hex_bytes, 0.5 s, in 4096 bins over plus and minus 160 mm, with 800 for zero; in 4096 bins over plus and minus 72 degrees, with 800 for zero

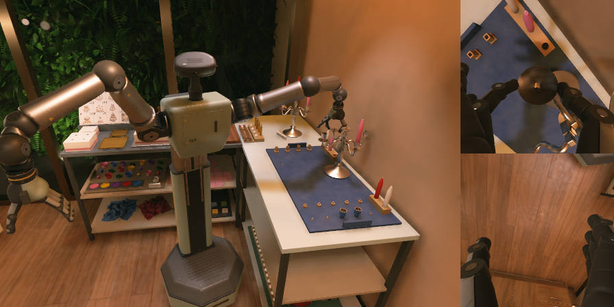R -546 553 599, 0 100 0, 89 0 45, 126, tips 0 -75 145, 23 74 147, 0 74 147, -23 74 147. L 646 664 1538, 12 97 20, 79 3 -61, 50, tips 0 35 145, 23 -91 138, 0 -32 147, -23 -91 138. Base. Camera 914, 0 48 88, 100 -1 0

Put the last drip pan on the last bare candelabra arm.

8008008008008008000008008008008008008008008008008008008008087FE7DC80B8027EA91C80083F8018008008008007AF80E800800800800800800
